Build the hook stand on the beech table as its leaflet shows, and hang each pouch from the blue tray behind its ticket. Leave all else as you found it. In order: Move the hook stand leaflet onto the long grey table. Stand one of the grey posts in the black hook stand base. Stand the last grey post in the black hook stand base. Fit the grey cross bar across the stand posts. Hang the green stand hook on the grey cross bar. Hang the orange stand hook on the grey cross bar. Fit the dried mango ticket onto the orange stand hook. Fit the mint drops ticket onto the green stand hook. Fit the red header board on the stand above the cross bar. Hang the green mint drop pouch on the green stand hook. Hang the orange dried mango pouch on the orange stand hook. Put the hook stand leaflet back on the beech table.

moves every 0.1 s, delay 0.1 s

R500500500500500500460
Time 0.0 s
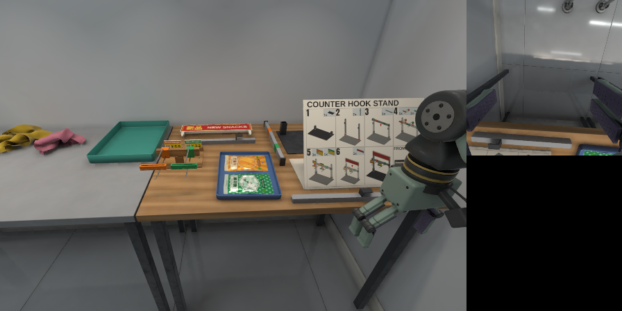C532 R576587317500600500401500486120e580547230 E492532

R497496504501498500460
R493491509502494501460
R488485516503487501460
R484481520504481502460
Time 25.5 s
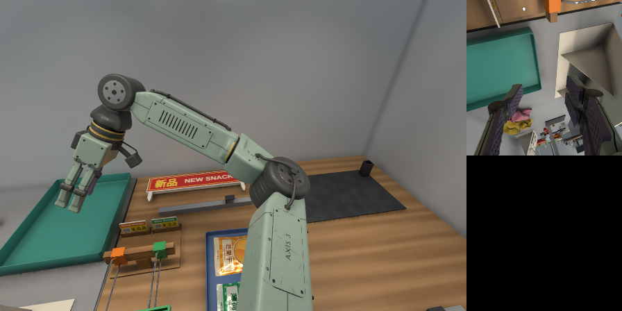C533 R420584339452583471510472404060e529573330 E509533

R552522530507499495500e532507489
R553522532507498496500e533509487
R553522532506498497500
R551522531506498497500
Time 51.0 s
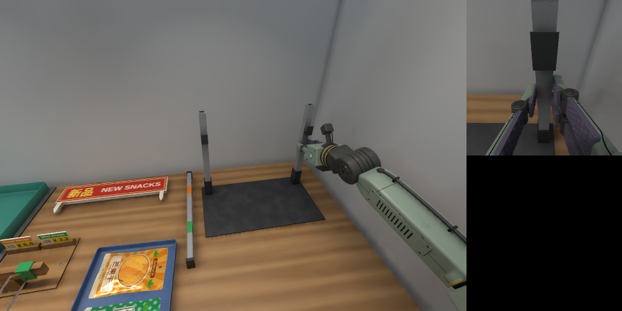C533 R559591404483534592598500518020e591586261 E509533

R500500501500500500516
hold
hold
hold
hold
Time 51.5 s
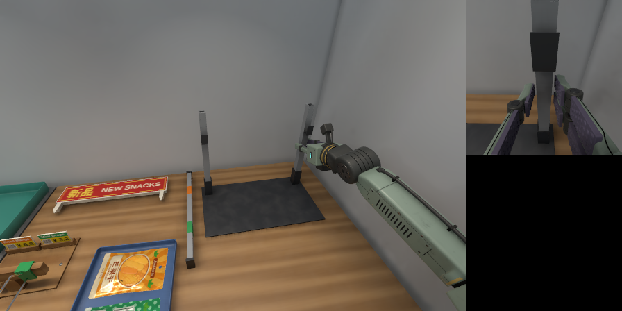C533 R559591405483534592598500518032e591586261 E509533

hold
hold
hold
R501498489500500499509
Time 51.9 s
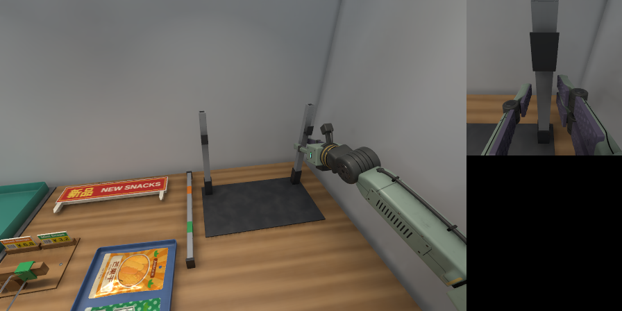C533 R559591405483534592598500518036e591586261 E509533

R503494478500500500500
R504490469500501502500
R502489465500503506500
R496492468499506513500
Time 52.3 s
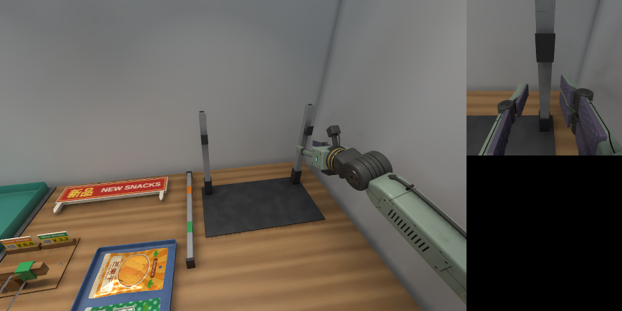C533 R560588393484534593599503516045e593587251 E509533

R490496473499508521500
R483501479499510526500
R479504482499511529500
R475505484499511530500
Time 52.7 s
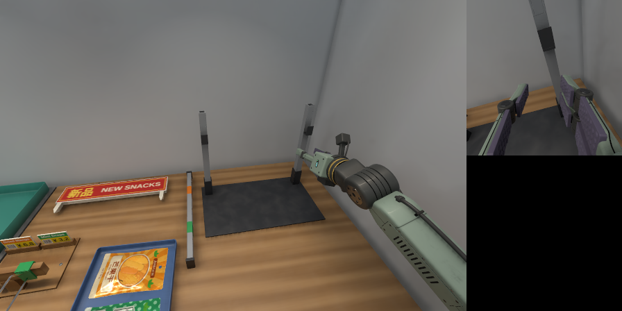C533 R555587384486530594595531504045e592594245 E509533

R471506485499510531500
R467508486499509530500
R464510487498509530500
R466510489492510525500
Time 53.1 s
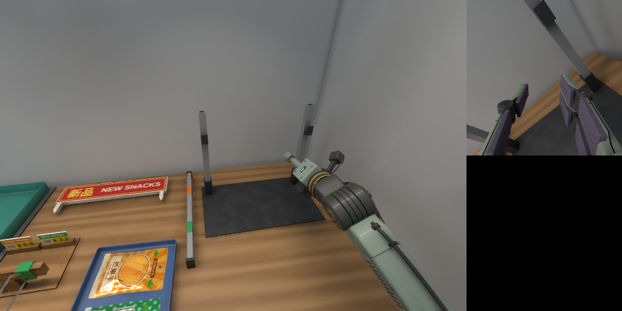C533 R541591377487526596569572490045e585618248 E509533

R467511490485511522500
R474509493478512515500
R477509494473513511500
R480508494472514508500
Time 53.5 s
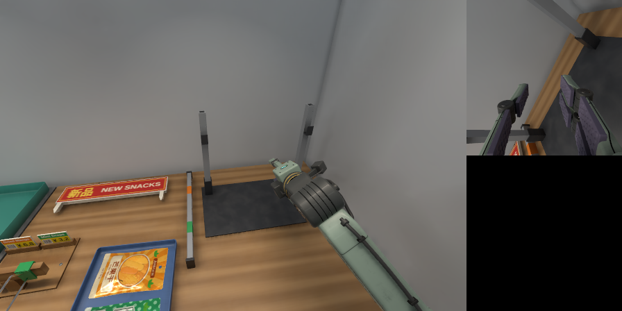C533 R531594374493545589548580464045e584617258 E509533

R479508494471515507500
R480507495472516506500
R479506495473517505500e487445549
R479506494473518504500e486433541
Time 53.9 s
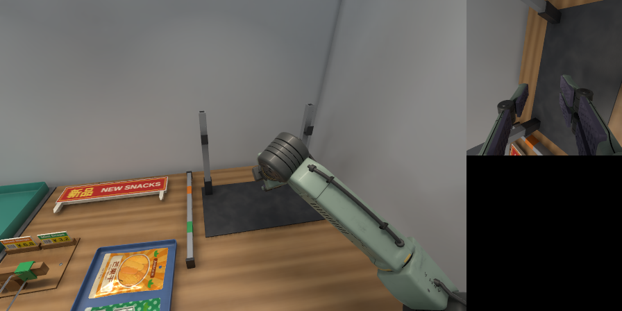C533 R521598371505579561525558423045e582593285 E509533

R479506493473519503500e482427534
R479506494474520502500e475430530
R477506495476521502500e469433527
R471507495483524503500e468452525
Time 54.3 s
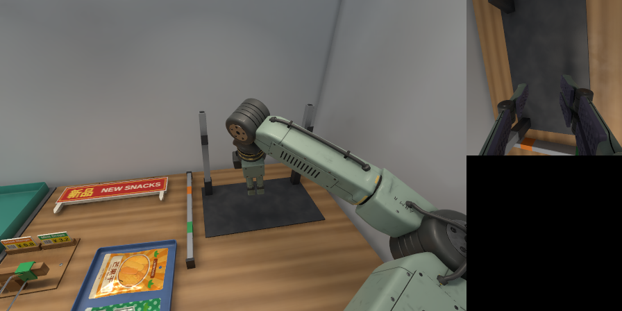C533 R514600369514594530502530405045e576570296 E509533

R466508495491527504500e472477524
R461510496497529506500e475493524
R460511497501530506500
R460510498503530507500
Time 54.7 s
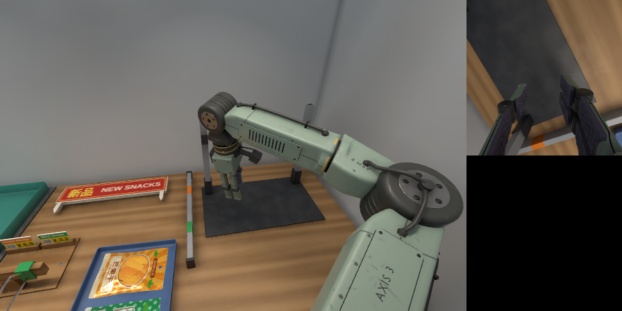C533 R497605367516598512457517411045e561557308 E509533

R462509500503530507500
R464509501501530507500e479502517
R464509502500531507500e478500516
R467507503500531507500
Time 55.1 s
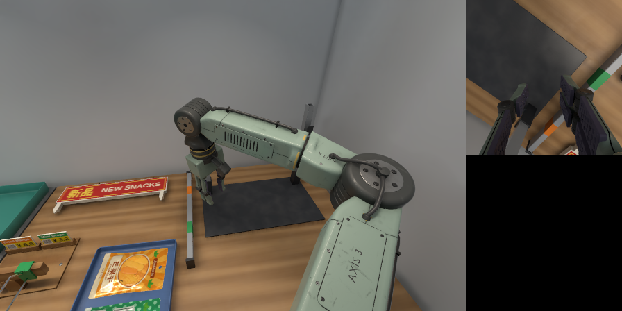C533 R483608367512599508426514434045e554558314 E509533

R468507504500531507500
R471507505499528506500
R473506506498524506500
R477505507497516506500
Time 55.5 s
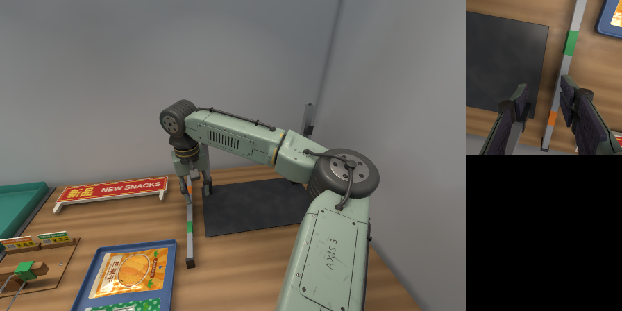C533 R471611368506600504405506470045e546560320 E509533

R482505507497510505500e488503507
R490503504e493501504
Re498500501
hold
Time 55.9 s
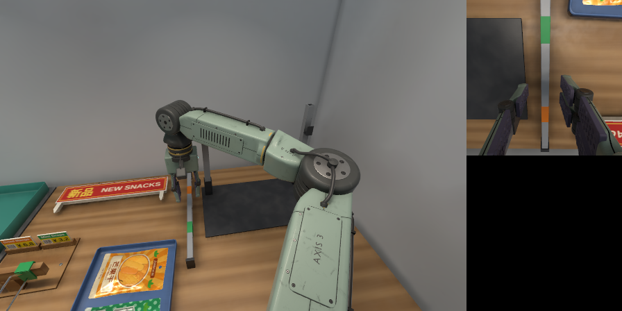C533 R464612371501600500402501482045e540562323 E509533

hold
R500508500
R500517500
R500525499
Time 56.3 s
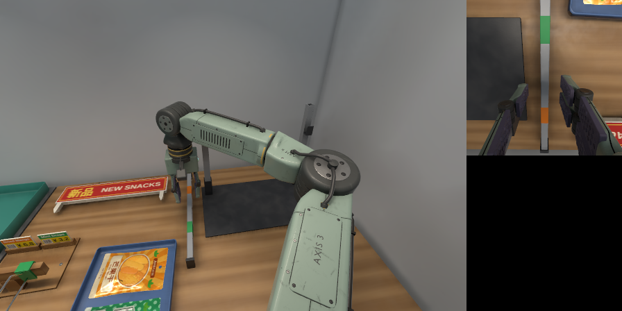C533 R464614371500600500402500482045e541562323 E509533

R500526498500500501500
R500525499e504511500
R500521500e503509500
R500518500e501508501
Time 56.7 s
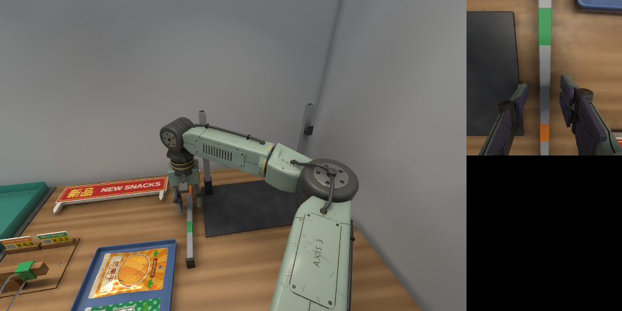C533 R464624370500600500402500482045e542568324 E509533

R500515500e502507500
R500509500
hold
hold
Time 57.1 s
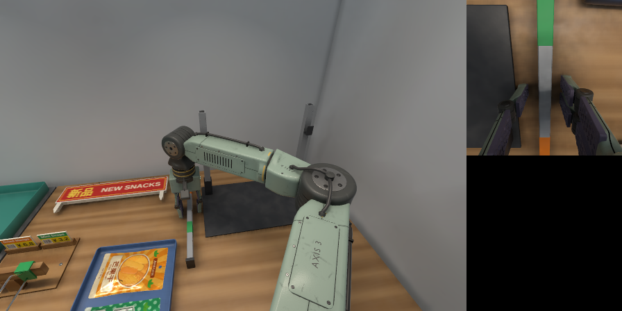C533 R464630370500600500402500482045e542570324 E509533

hold
R500500500500500500462
hold
hold
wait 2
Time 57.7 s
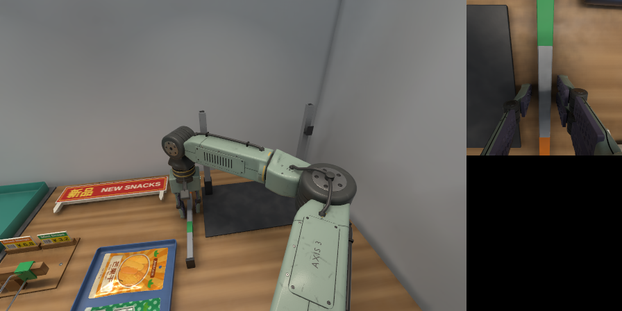C533 R464630370500600500402500482027e542570324 E509533

hold
hold
hold
hold
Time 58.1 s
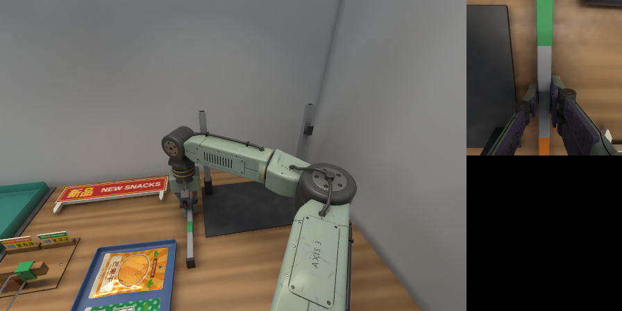C533 R464630370500600500402500482015e542570324 E509533

hold
hold
hold
R500489500
R500479500
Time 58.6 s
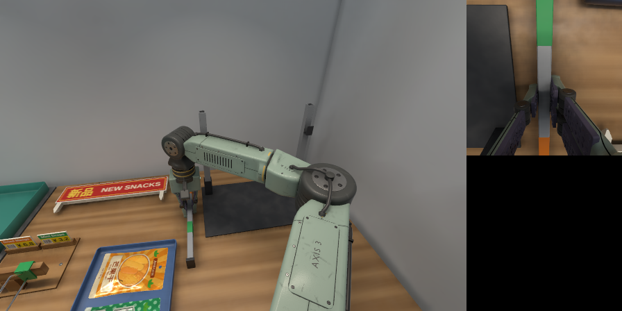C533 R464630370500600500402500482015e542570324 E509533

R501472497500497500500
R503471494499493499500
R507472490498486499500e504485495
R512473486498480498500e508486493
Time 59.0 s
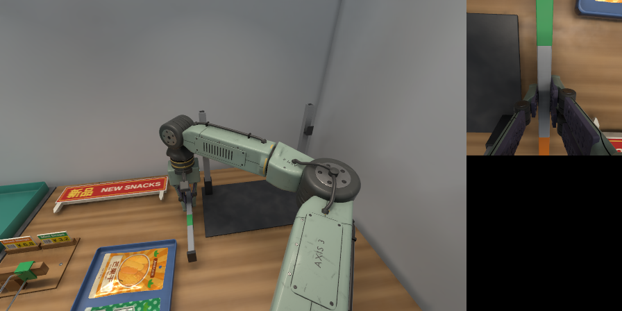C533 R465620369500600500403500478015e543567323 E509533

R519472485498475498500e512488491
R525471486497472498500e515490489
R532470490496471499500e518482484
R536471494496472499500e518477481
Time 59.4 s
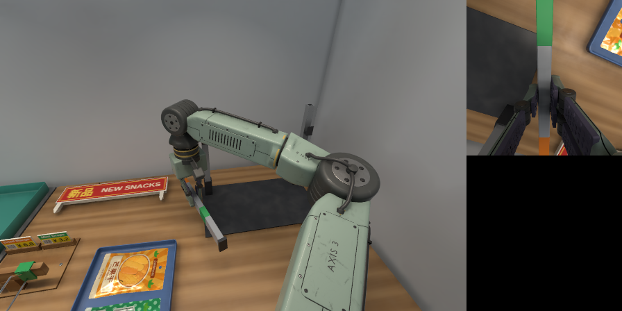C533 R474607363503600497419501441015e549560318 E509533

R540471499497473499500e518483482
R541472503497474500500e516489484
R543471509497473500500e514482482
R543470513498473501500e511482483
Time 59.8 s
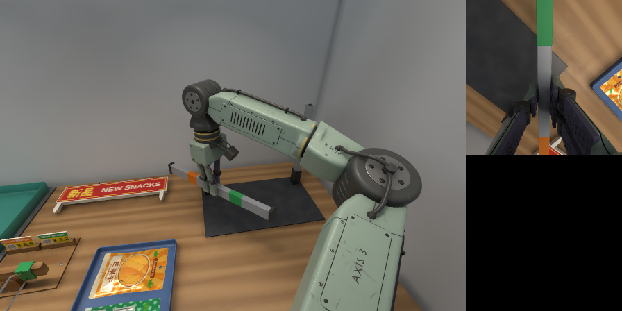C533 R488597362505600494444498417015e555555312 E509533

R541470516499474501500e507489489
R539471520499475501500e503496495
R536469524500474502500e498495500
R531468526501475502500e493493502
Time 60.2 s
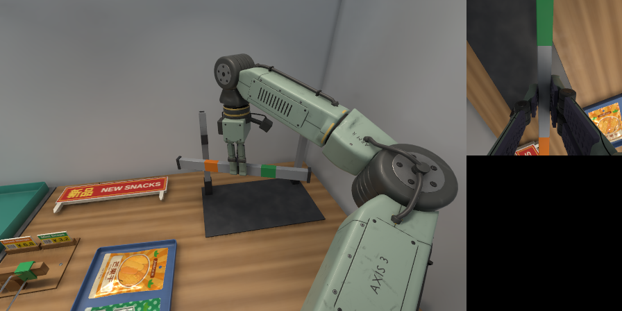C533 R506584369505600493480495402015e558550307 E509533

R527465530502477502500e485490507
R523463533502480502500e477484509
R516464535503487503500e471480511
R507470533504495502500e468481511
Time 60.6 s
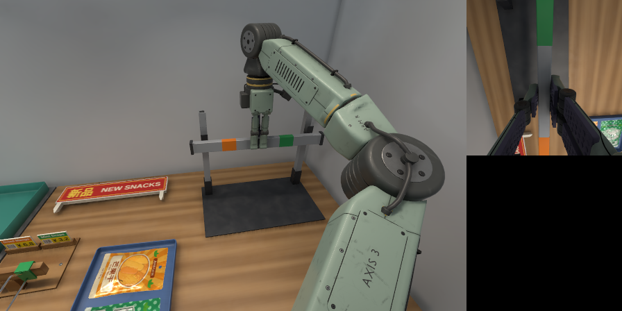C533 R518570381502600496513495401015e553546310 E509533

R501481528504499501500e470487512
R497493521e477495510
R498499512
hold
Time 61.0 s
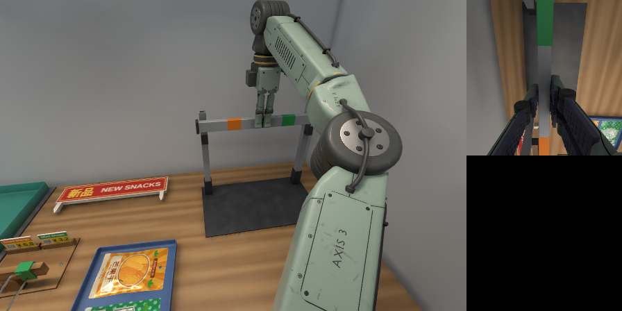C533 R519562392500600499518499402015e541541314 E509533

hold
hold
R498503504
R497506508500500501500
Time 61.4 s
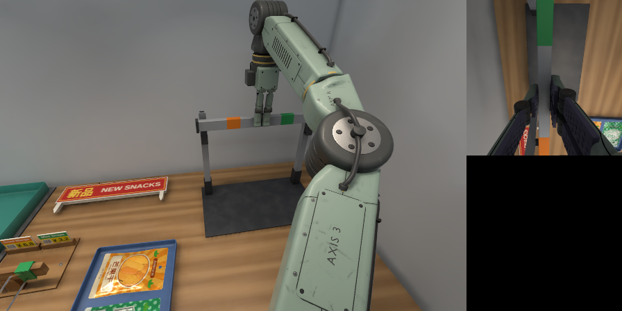C533 R519562393500600500518500402015e540541315 E509533

R497509509
R498510506
R499511503
R500512500
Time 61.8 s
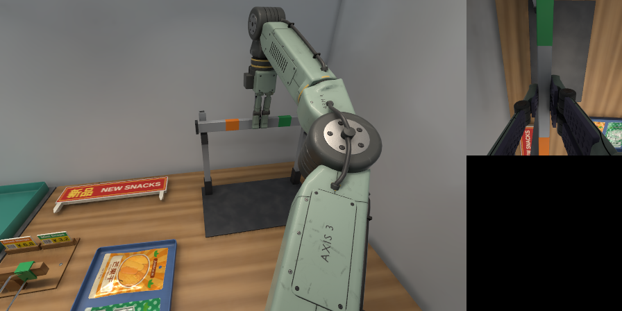C533 R518566396499600500518500402015e538543317 E509533

R500514499
R500515499
R500512500
R500508500
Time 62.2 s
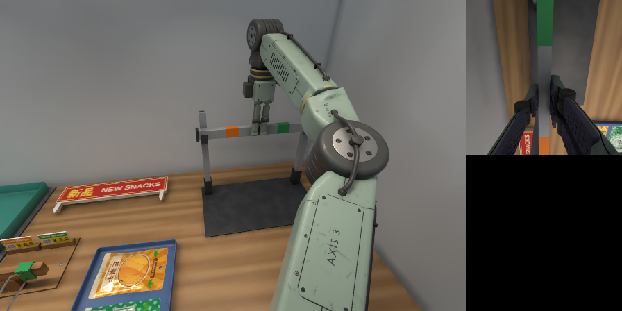C533 R518572396499600500518500402015e542546317 E509533

R500504500
hold
hold
R500500500
hold
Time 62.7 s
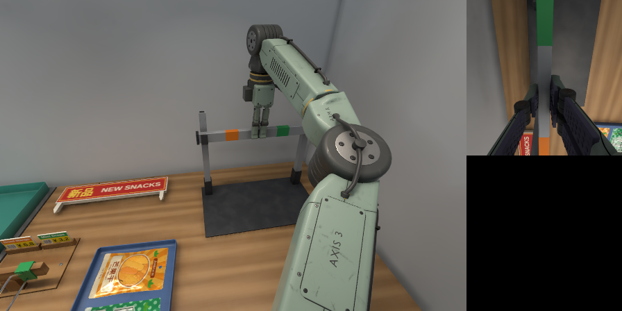C533 R518573396499600500518500402015e543547317 E509533

hold
hold
R500501500500500500516
hold
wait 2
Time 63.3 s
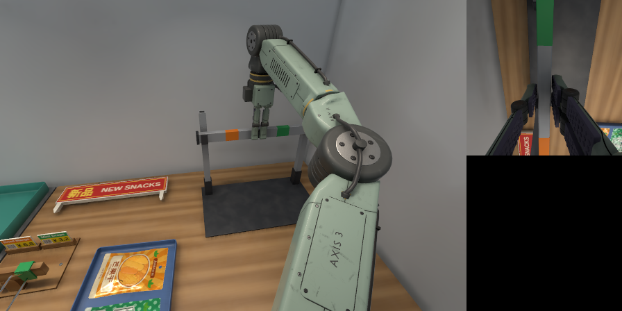C533 R518574396500600500518500402024e543547317 E509533

hold
hold
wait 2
R500490500500500500514
R500480500
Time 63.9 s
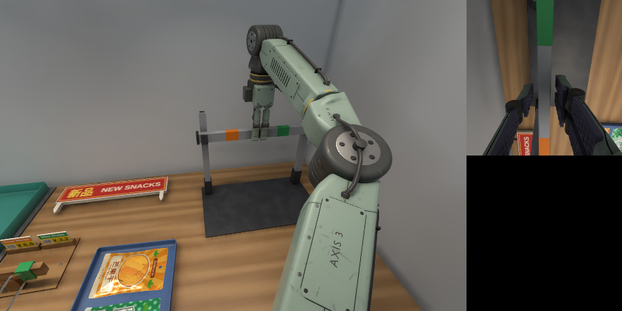C533 R518573396499600500518500402031e543547317 E509533

R497474498501500500500
R492475494502500500500
R482481487504499499500
R472487478506497499500e518490485
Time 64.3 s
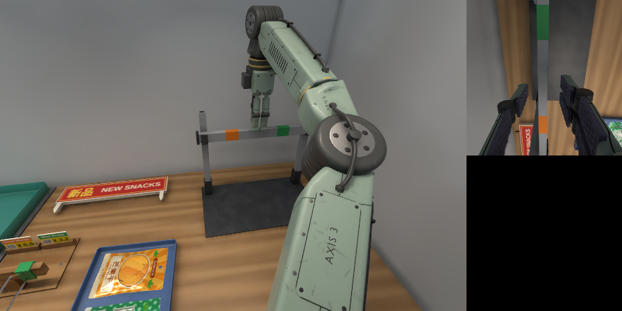C533 R514563394500600503518503402045e540542316 E509533

R462492470509494498500
R455494464510490498500
R453497463510487498500
R453500463510485497500e512495488
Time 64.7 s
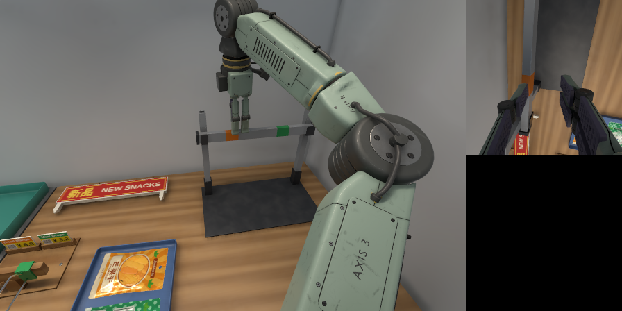C533 R499560382502599515529514405045e548540310 E509533

R453503462509484497500e507494491
R452504460509483496500e502494494
R453505461509483495500e497495498
R454506461508484495500e492493501
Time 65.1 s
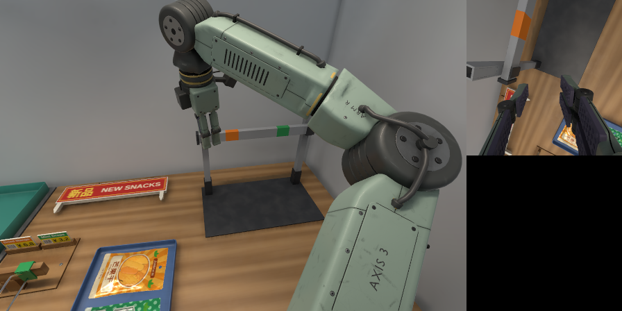C533 R480561366503595530550525417045e551537306 E509533

R454507461507484495500e487497508
R454509461507484494500e481504516
R454511461507484494500e476502517
R455511461507485494500e473494512
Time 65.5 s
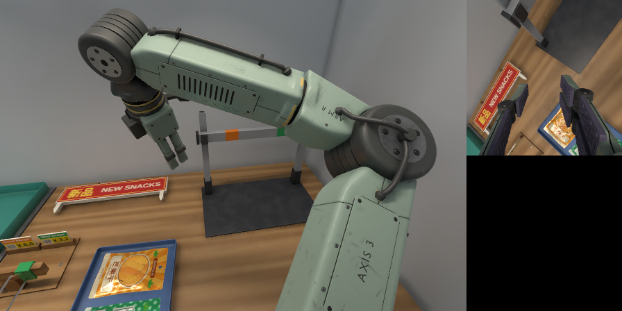C533 R461564350503591542570528434045e546536309 E509533

R455511460507484494500e468493513
R456513461506484493500e461500519
R457515462506485493500e457498517
R456516461506485493500e453495512
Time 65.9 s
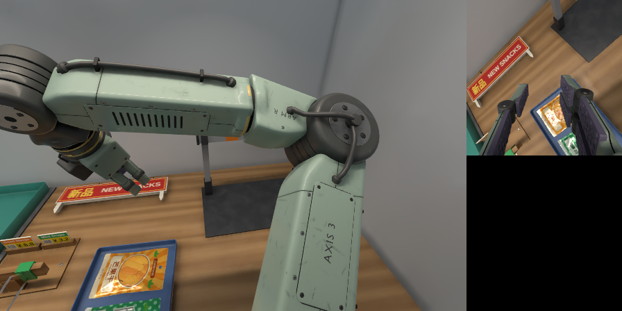C533 R443570333501586551585526454045e532535315 E509533

R455516461506484493500e447501514
R456517462505484493500e444502511
R456519462504484492500e444497504
R456520461503484492500e443497499
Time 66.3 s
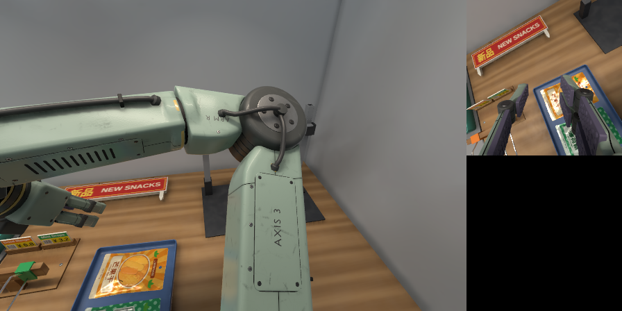C533 R425577317498581558595519476045e511534320 E509533

R455520462501483492500e439512503
R456521464498483492500e441518502
R456523466497484492500e446514496
R456524466497484492500
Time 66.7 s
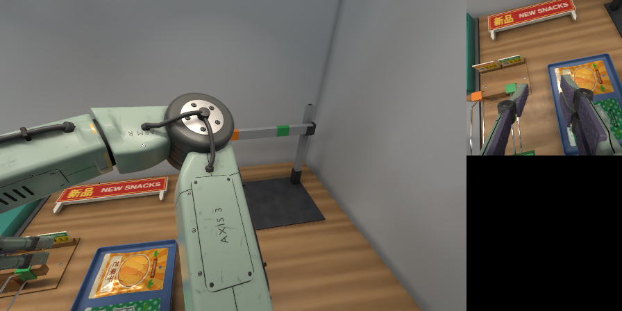C533 R407585302494581558600507499045e486536320 E509533

R459525471497486494500
R464525479496489496500
R475523489497494499500
R486518498
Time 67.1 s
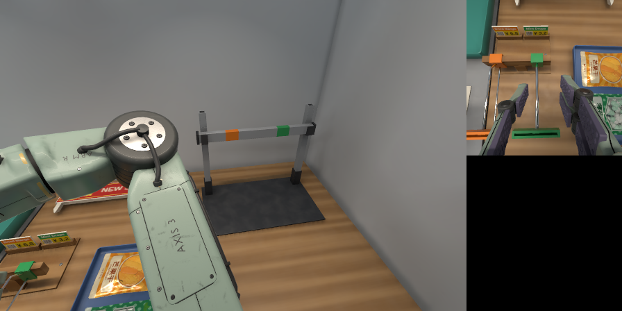C533 R391595291492584553599499517045e467542316 E509533

R494511502
hold
hold
hold
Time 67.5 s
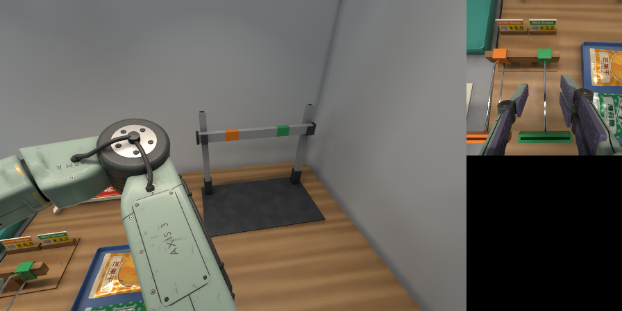C533 R388599291491584553598500517045e463545316 E509533

R500508504499499500500
R500517509498499500500e506507506
R499521512e506508507
R498519512
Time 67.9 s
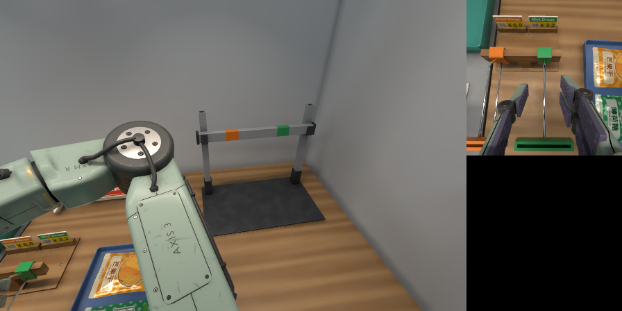C533 R388603293490585551598500518045e464546317 E509533

R498517510
R499516509
R499509506
hold
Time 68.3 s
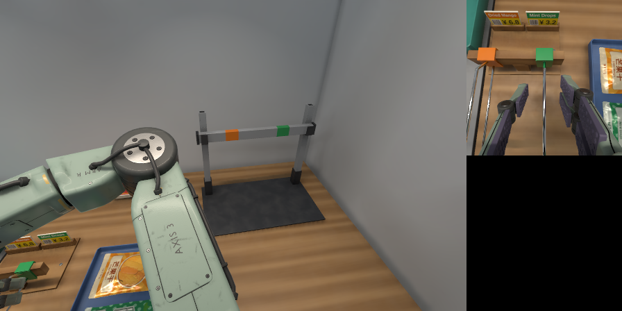C533 R387610297490585551598500518045e465550320 E509533

hold
hold
R500500500500499500460
R500500500500499500460
R500500500500500500460
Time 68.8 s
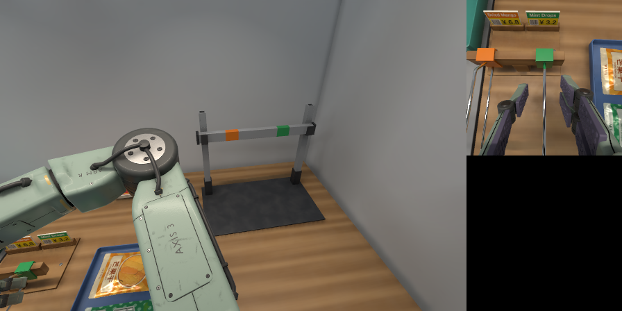C533 R387610298490585551598500519044e466550320 E509533

R500500500500501500460
hold
hold
hold
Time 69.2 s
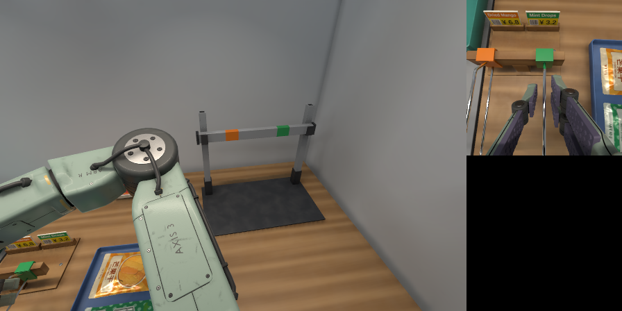C533 R387610298490585551598500518015e466550320 E509533

hold
hold
hold
hold
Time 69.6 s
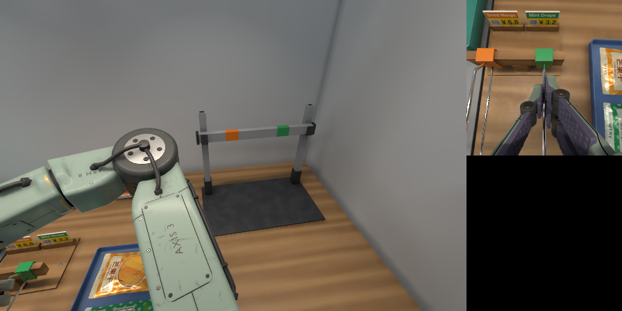C533 R387610298491585551598500518003e465550320 E509533

hold
hold
hold
R500489500
R500479500
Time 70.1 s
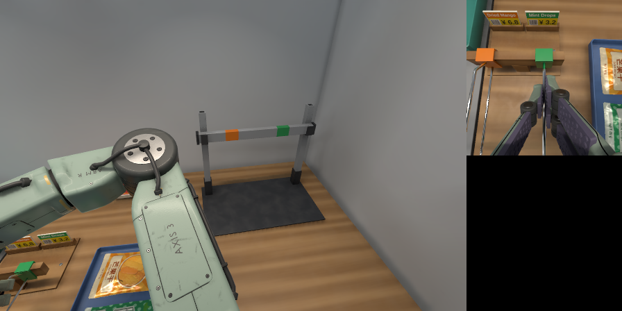C533 R387610298491585551598500518002e465550320 E509533

R503473501
R508474504e512486499
R520479510e525487505
R533483515e538490510
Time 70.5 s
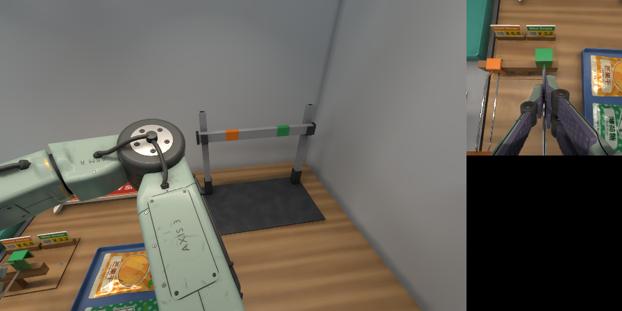C533 R391599299490585551598500518002e471545320 E509533

R545483521499500500500e551494513
R551482524e558496512
R555481527e563499510
R555480527e564501506
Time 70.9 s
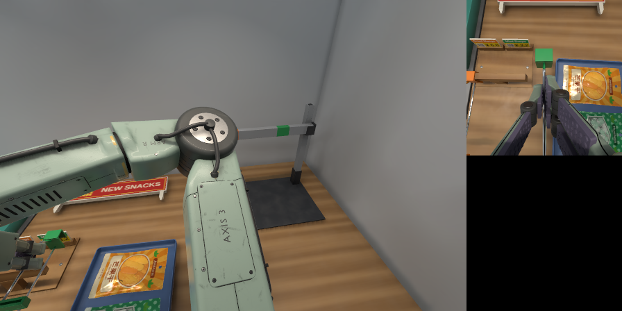C533 R408593307489586551598501519002e488543324 E509533

R555481527499501499500e564504501
R554481526
R554481527
R555480528e562510488
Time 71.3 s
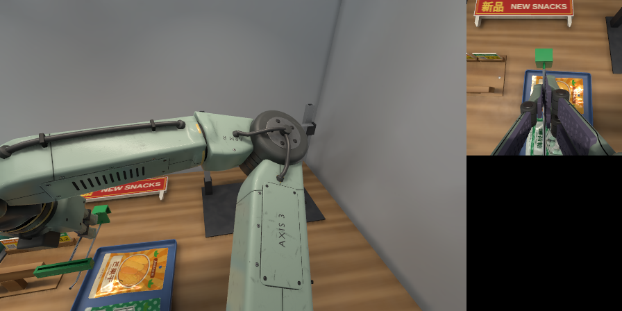C533 R433583320489586550598501519002e521547325 E509533

R554480528e565499477
R554481527e562502474
R555481528499500499500e559501468
R553482528e553504467
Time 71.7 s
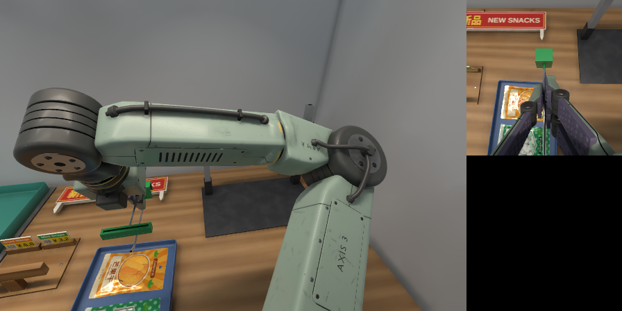C533 R453576330490586550598501519002e542548318 E509533

R553481529e546508469
R553482529e541505465
R554483530e537505465
R554482530e530509471
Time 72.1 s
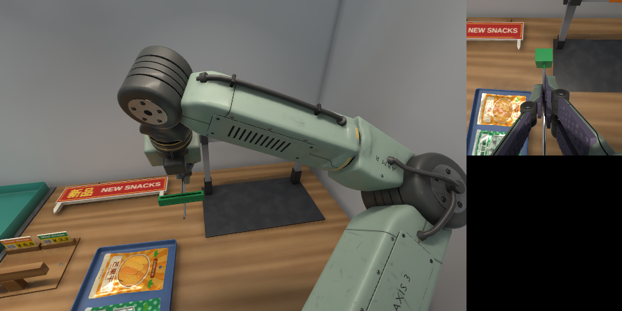C533 R475569342490587549598501519002e562550304 E509533

R552483529500501500500e525504471
R554484531e521499470
R553485531e516503478
R552486531e511508487
